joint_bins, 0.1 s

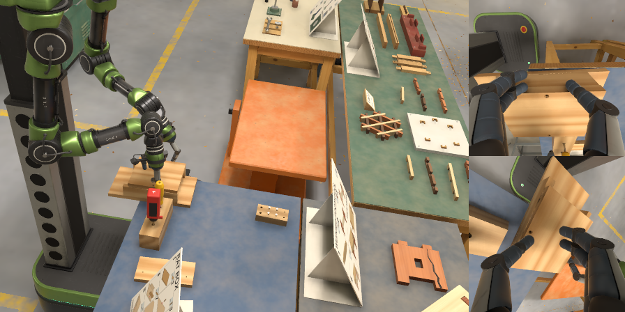R joints -24 -16 120 -18 -99 -107, 317 -95 918, -24 30 -93, -57 73 38, 39, tips 0 -29 146, 12 28 146, -12 28 147. L joints -36 -25 115 -19 -53 -142, 327 62 862, -1 -10 -100, 99 -11 1, 60, tips 0 39 146, 12 -38 146, -12 -38 146. Torso joints 738. Base. Camera 697 -1358 2108, -5 77 -64, 99 14 9

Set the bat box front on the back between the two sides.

128 128 128 128 128 128 80 128 128 128 128 128 128 128 128 128 129 128 126 129 130 127 121 128 128 128 128 128 128 128 128 128 128 128 128 128
